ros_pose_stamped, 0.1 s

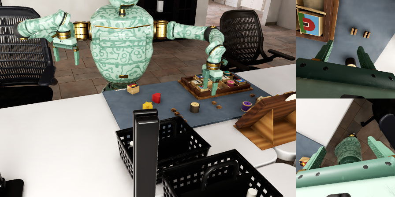R 397 -303 195, 1 -1 -100, -51 -86 0, 110. L 597 402 90, 0 0 -100, 98 21 0, 64. Base. Camera 1687 -102 681, -86 15 -49, 16 99 3
right_pose: {position: {x: 0.3967, y: -0.3033, z: 0.1953}, orientation: {x: 0.964, y: -0.266, z: 0.005, w: 0.002}}
right_gripper: {position: 0.1100}
left_pose: {position: {x: 0.5972, y: 0.4022, z: 0.0899}, orientation: {x: -0.627, y: -0.779, z: -0.001, w: 0.002}}
left_gripper: {position: 0.0641}
base: {forward: 0.0000, left: 0.0000, turn_left: 0.000}

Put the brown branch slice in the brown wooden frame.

right_pose: {position: {x: 0.3968, y: -0.3034, z: 0.1950}, orientation: {x: 0.964, y: -0.266, z: 0.004, w: 0.002}}
left_pose: {position: {x: 0.6360, y: 0.3513, z: 0.0824}, orientation: {x: -0.627, y: -0.779, z: -0.002, w: -0.001}}
